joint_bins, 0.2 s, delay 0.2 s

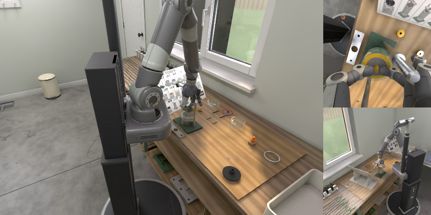R joints -24 19 19 135 -21 32 4, 336 250 135, 0 0 -100, 74 67 0, 8, tips 0 -18 157, 30 98 176, 0 13 159, -30 102 174. Torso joints 804. Base. Camera 26 -730 780, 12 84 -53, 99 -14 0

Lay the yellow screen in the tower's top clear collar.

128 129 128 128 128 127 129 0 128 126 129 128 128 128 128 131 130 128 126 130 128 128 128 128
